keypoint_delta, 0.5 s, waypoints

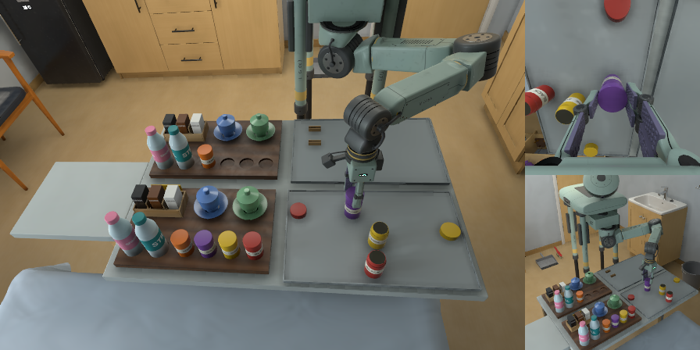R 161 709 532, 1 100 0, 3 0 100, 43. Base. Camera 804, -8 76 65, 100 10 0

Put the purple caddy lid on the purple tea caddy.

R501517500498501489498501510 B500500500
